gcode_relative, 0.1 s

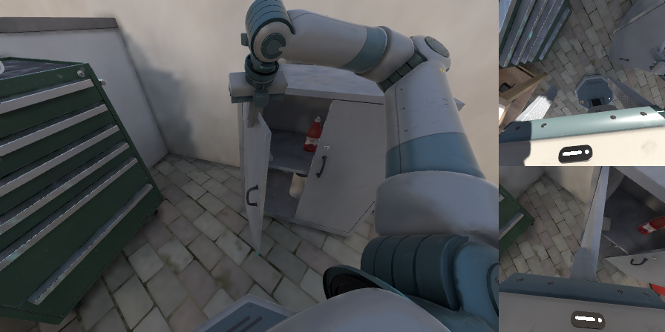R 550 -268 370, 46 -12 -88, -25 -97 -1, 0. L 521 116 661, 0 0 -100, 0 -100 0, 128. Camera 128 -41 613, 66 -35 -66, -47 -88 0

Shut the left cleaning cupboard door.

T1 G91 G1 X-2.4 Y-21.4 Z-0.3 A0.0 B0.0 C0.0 S0.4
